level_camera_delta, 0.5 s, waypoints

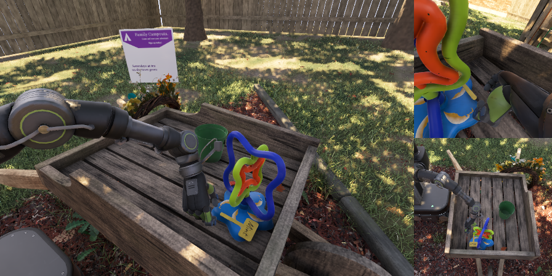R 6 507 375, 46 89 7, -13 15 -98, 18, tips 19 27 97, 20 73 98, 6 50 71, -12 46 63, -26 44 58. Camera 939, -2 56 83, 100 3 0

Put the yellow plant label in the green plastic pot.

R534518495500500500501t500500500i500500500m500501500r501500501l500500500
